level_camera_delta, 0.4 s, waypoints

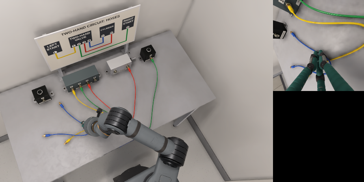R -165 1309 334, -45 85 28, 81 26 52, 6. Camera 1326, 10 91 39, 99 -11 0

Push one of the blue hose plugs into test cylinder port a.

R501501501500500500522
